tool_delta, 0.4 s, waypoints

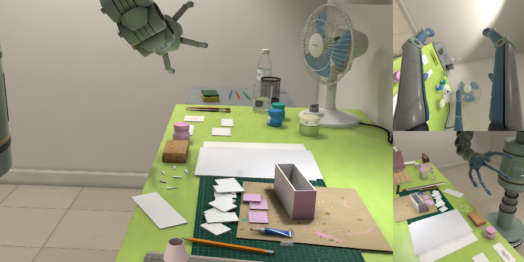R -67 133 1309, 8 10 99, 93 -36 -4, 179, tips 0 -96 192, 91 -30 192, 56 77 192, -56 77 192, -91 -30 192. Camera 455, 0 29 96, 100 -2 0

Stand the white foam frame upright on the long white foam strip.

R458548436510478492492t500505500i496501500m498497500r502497500l504501500
